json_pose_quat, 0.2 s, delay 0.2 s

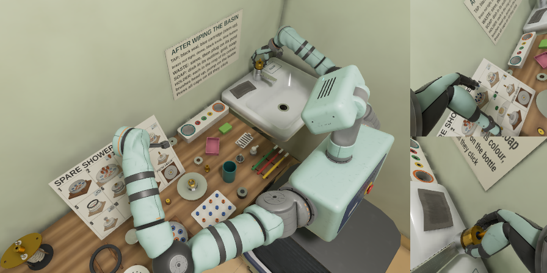R 650 -397 166, 0 -1 -100, 93 36 -1, 36, tips 12 15 105, 20 64 106, 5 64 105. L 519 381 314, 0 0 -100, -94 34 0, 81, tips 13 10 103, 18 -89 104, 3 -90 105. Base. Camera 50 520 968, 46 -39 -80, -69 -73 -4
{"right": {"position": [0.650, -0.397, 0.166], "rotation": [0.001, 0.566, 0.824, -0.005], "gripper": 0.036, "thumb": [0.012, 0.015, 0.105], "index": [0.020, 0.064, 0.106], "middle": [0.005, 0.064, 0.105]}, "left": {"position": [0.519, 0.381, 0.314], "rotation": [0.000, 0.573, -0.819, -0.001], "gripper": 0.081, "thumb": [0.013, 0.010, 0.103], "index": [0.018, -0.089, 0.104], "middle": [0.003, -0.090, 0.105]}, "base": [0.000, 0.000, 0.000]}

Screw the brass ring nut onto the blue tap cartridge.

{"right": {"position": [0.650, -0.397, 0.165], "rotation": [-0.001, 0.860, 0.511, -0.002], "gripper": 0.019, "thumb": [0.014, 0.032, 0.101], "index": [0.019, 0.054, 0.104], "middle": [0.005, 0.054, 0.102]}, "left": {"position": [0.520, 0.381, 0.314], "rotation": [0.001, 0.573, -0.819, -0.001]}}
